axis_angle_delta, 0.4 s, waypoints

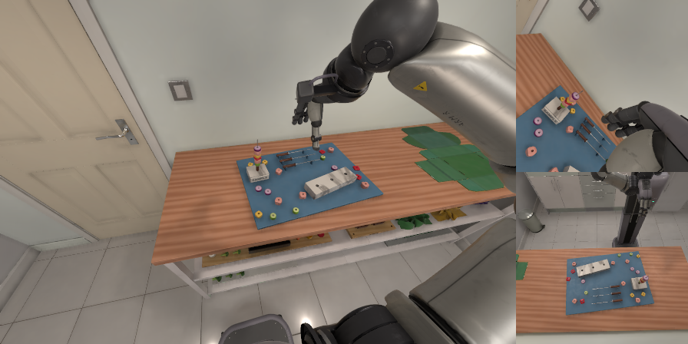R 414 -187 435, 0 0 -100, 100 0 0, 81, tips 13 -10 103, 18 89 104, 3 90 105, -11 90 102. Base. Camera 126 -15 637, 68 -16 -71, -23 -97 0

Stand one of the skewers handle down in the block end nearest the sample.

position: 0.2 -0.4 -0.1; rotation: 0.86 0.50 -0.11 0.2
base: 3.6 -6.7 -0.9
